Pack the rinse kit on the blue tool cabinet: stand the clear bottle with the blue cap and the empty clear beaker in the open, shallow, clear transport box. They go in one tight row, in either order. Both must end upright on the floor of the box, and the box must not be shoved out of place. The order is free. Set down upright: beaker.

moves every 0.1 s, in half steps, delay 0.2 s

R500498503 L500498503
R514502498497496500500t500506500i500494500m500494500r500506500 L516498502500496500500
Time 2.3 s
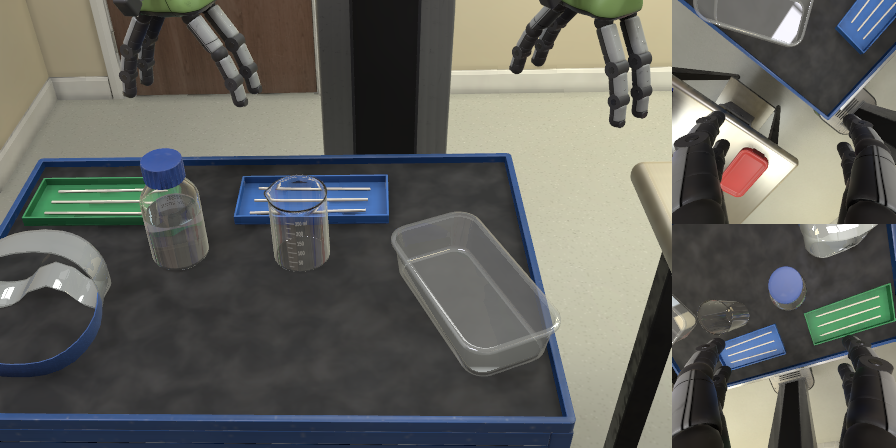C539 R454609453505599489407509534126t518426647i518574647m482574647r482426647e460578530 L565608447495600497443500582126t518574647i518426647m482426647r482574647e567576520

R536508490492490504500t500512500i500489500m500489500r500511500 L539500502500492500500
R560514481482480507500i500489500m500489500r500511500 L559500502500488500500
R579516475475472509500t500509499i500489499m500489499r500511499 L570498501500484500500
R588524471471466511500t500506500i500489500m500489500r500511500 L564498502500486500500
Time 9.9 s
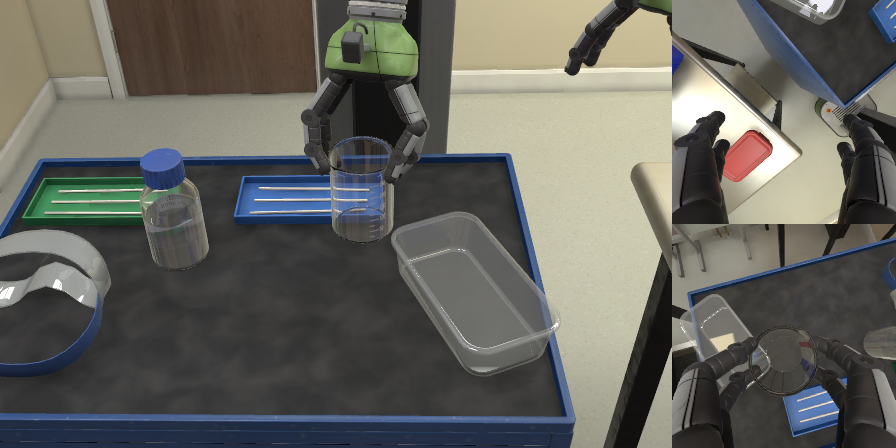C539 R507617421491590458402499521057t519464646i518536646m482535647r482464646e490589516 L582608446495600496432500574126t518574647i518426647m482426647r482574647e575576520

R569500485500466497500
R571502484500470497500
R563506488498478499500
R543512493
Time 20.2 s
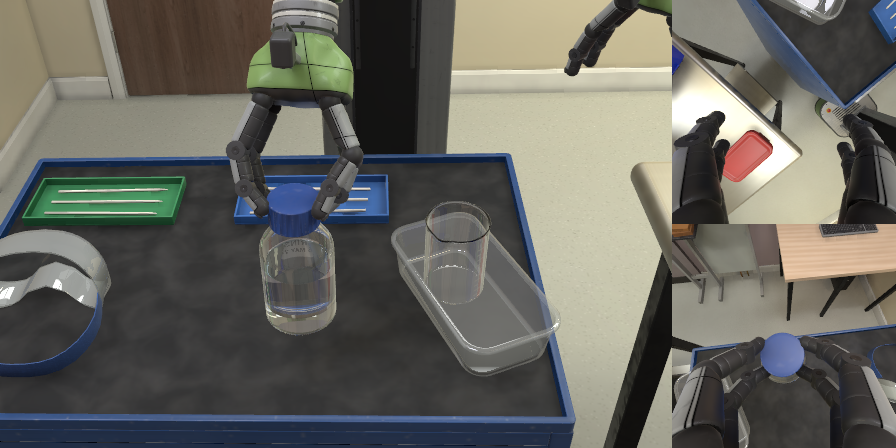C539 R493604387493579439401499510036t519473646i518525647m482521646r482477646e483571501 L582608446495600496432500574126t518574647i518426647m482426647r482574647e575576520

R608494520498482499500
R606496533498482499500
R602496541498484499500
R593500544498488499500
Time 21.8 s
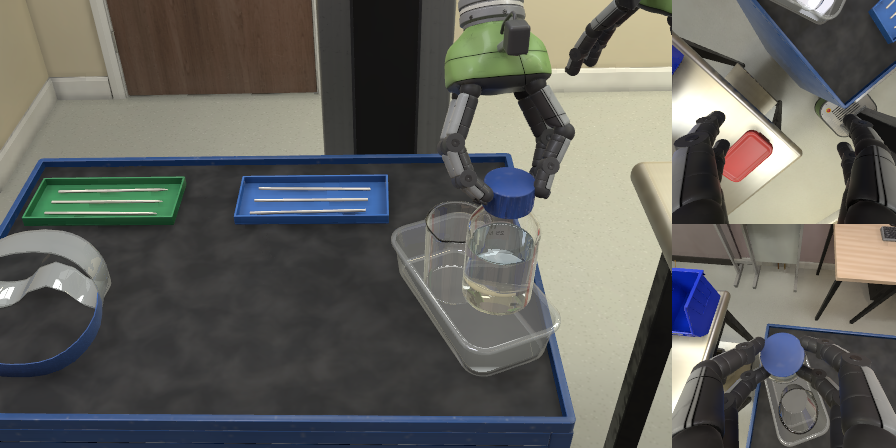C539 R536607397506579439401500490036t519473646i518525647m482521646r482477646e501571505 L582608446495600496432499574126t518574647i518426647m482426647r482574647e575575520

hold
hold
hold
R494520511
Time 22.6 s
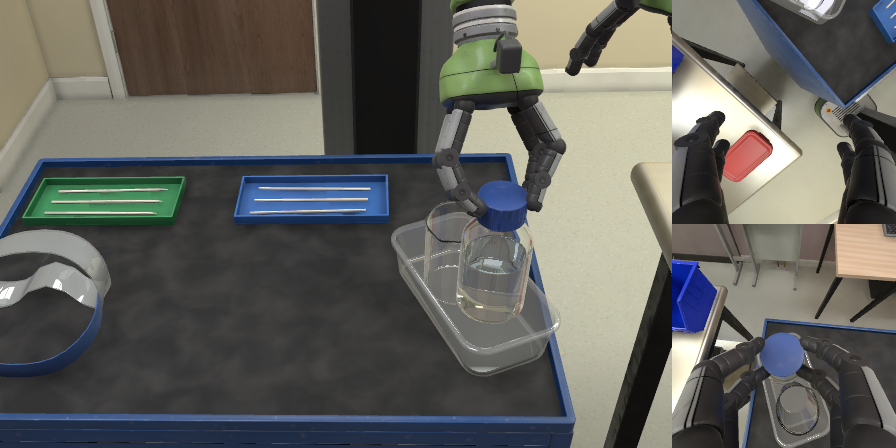C539 R535615398506579439401500490036t519473646i518525647m482521646r482477646e500578507 L582608446495600496432499574126t518574647i518426647m482426647r482574647e575575520

R498528506
R498516506
R498508506
hold
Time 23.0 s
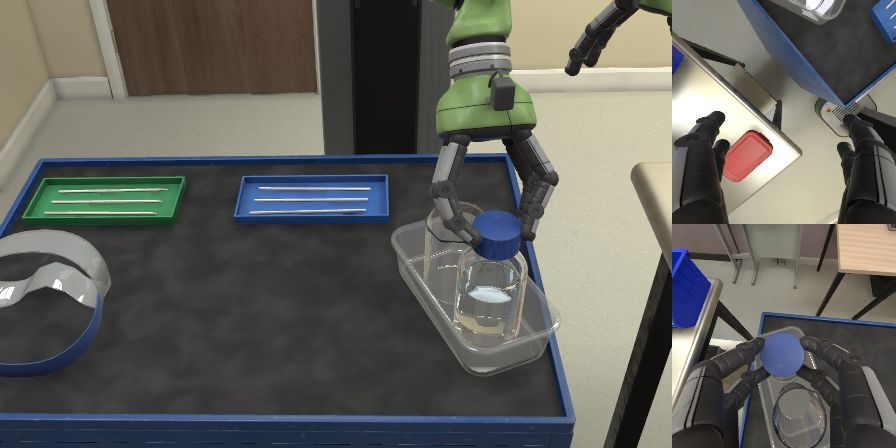C539 R535622399506579439400500490036t519473646i518525647m482521646r482477646e500583508 L582608446495600496432499574126t518574647i518426647m482426647r482574647e575575520

R496496505
hold
hold
hold
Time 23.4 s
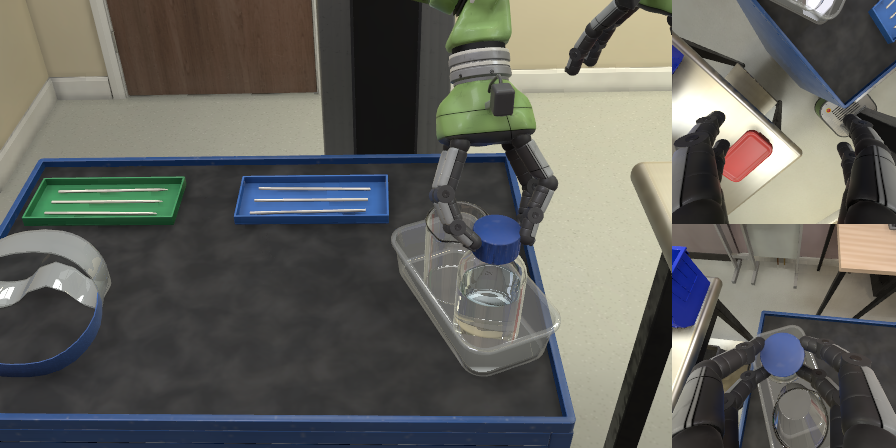C539 R535623399506579439401500490036t519473646i518525647m482521646r482477646e500583508 L582608446495600496432499574126t518574647i518426647m482426647r482574647e575575520

hold
R496496505
hold
hold
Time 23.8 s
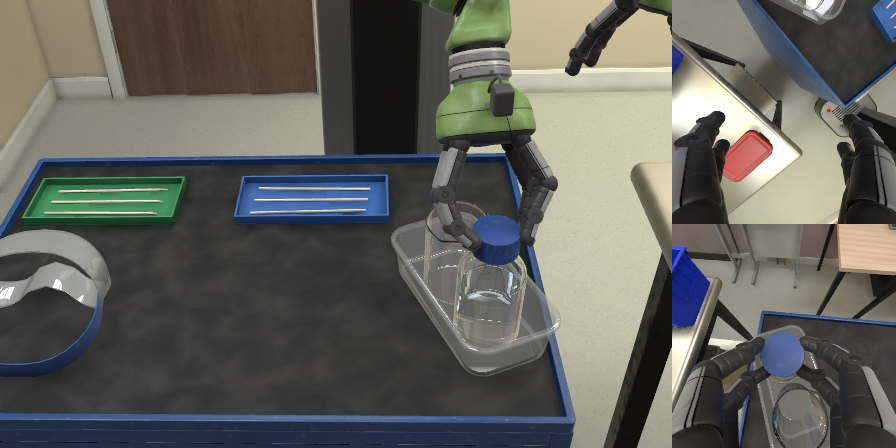C539 R535623398506579439401500490036t519473646i518525647m482521646r482477646e500583507 L582608446495600496432499574126t518574647i518426647m482426647r482574647e575575520

R496500505t500507498i500489497m500490497r500510497
Rt500501500i500499500m500499500r500501500
Rt500499500i500501500m500501500r500499500
Rt500498500i500502500m500502500r500499500
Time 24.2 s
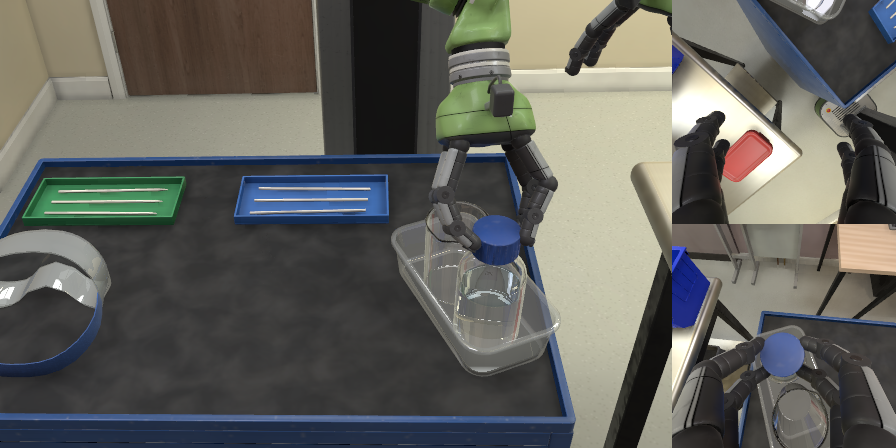C539 R535623398506579439401500490037t519472646i518525647m482522646r482476647e500583507 L582608446495600496432500574126t518574647i518426647m482426647r482574647e575575520

Rt500498500i500502500m500502500r500498500
Rt500498500i500502500m500503500r500498500
Rt500492500i500509500m500512500r500489500
R498498503t500487500i500514500m500517500r500484500
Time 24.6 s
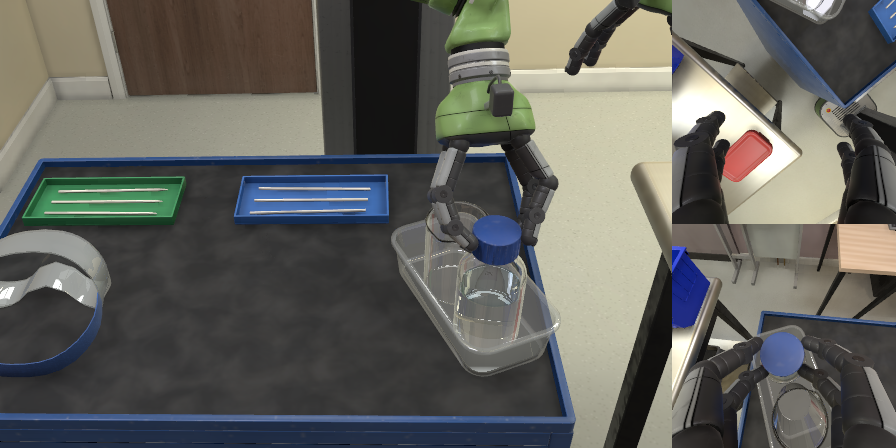C539 R535623398506579439401500490043t519469647i518528647m482524647r482474647e500583507 L582608446495600496432499574126t518574647i518426647m482426647r482574647e575575520

Rt500485500i500516500m500519500r500483500
Rt500491500m500513500
Rt500497500
R496498505
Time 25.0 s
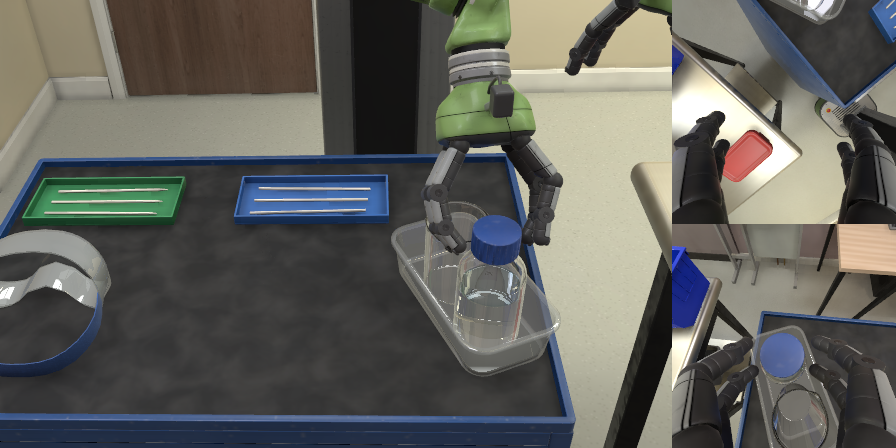C539 R535623398506579439400500490072t519455647i518543647m482542647r482457647e500583507 L582608446495600496432500574126t518574647i518426647m482426647r482574647e575575520

R497486508
R495464514
R495442526
R494430544
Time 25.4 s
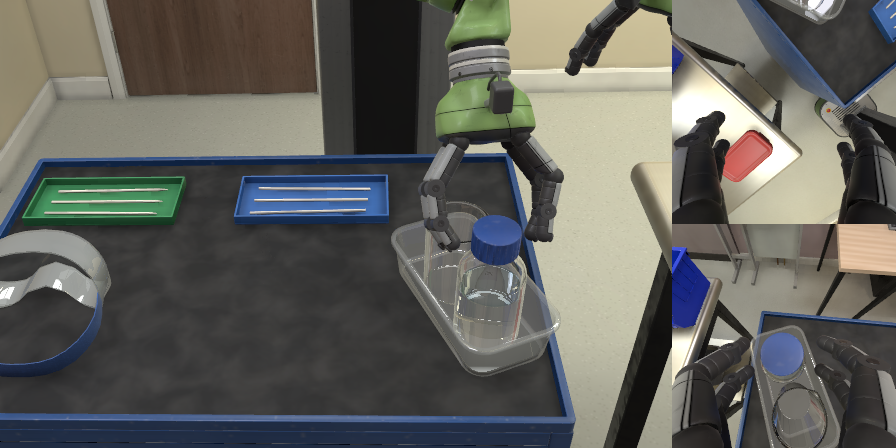C539 R535620399506579439400500490074t519455647i518545647m482545647r482455647e500583508 L582608446495600496432499574126t518574647i518426647m482426647r482574647e575575520

R493432558499500502500
R492444567
R494462561
R496474545500500500500
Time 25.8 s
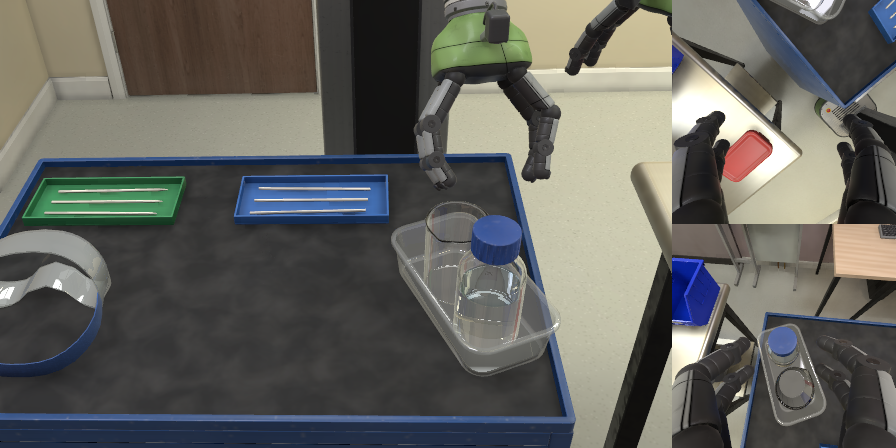C539 R534606410506578438401500490074t519455647i518545647m482545647r482455647e499586514 L582608447495600496432499574126t518574647i518426647m482426647r482574647e575575520

R496486528
R497494513
hold
hold
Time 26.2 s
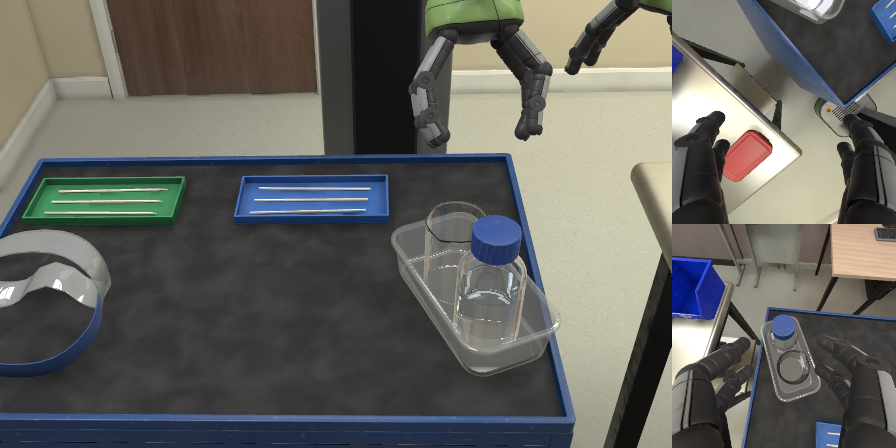C539 R534603416506578437401500490074t519455647i518545647m482545647r482455647e499588518 L582608447495600496432499574126t518574647i518426647m482426647r482574647e575575520

hold
hold
hold
hold
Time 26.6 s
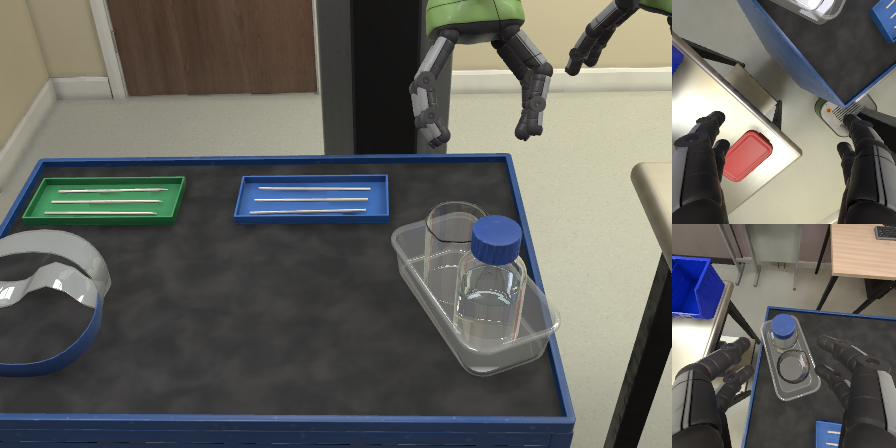C539 R534603416506578438401500490074t519455647i518545647m482545647r482455647e499588518 L582608446495600496432500574126t518574647i518426647m482426647r482574647e575575520

hold
hold
hold
hold
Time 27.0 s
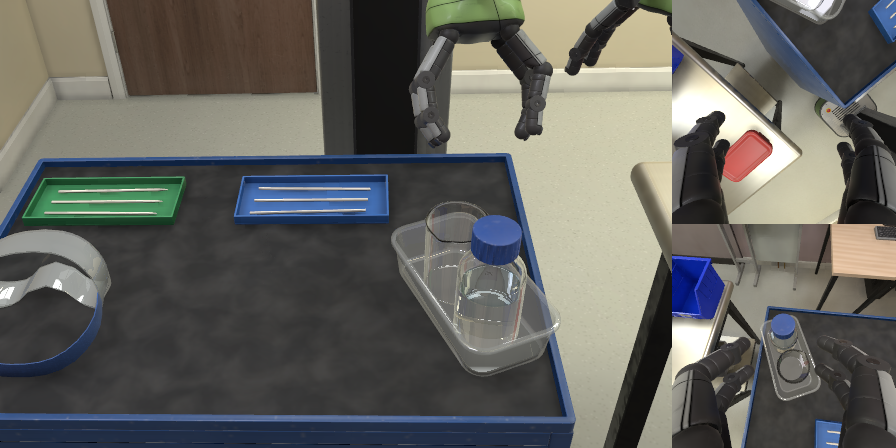C539 R534603416506578438401500490074t519455647i518545647m482545647r482455647e499588518 L582608446495600496432499574126t518574647i518426647m482426647r482574647e575575520

hold
hold
hold
hold
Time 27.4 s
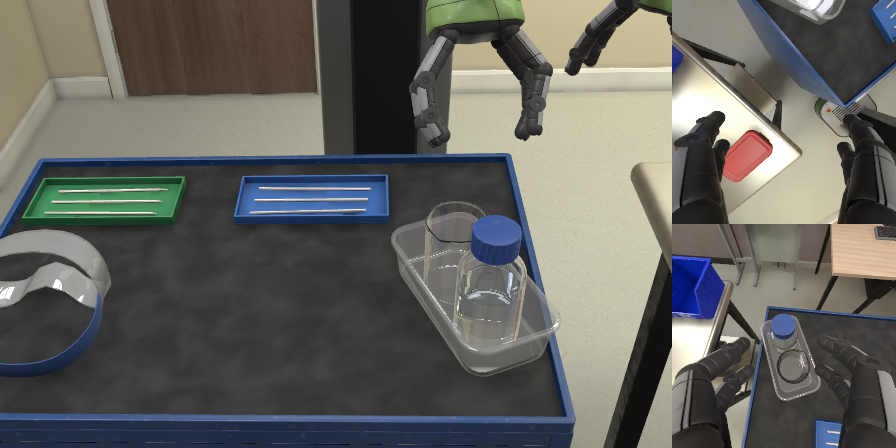C539 R534603416506578438401500490074t519455647i518545647m482545647r482455647e499588518 L582608446495600496432499574126t518574647i518426647m482426647r482574647e575575520

done
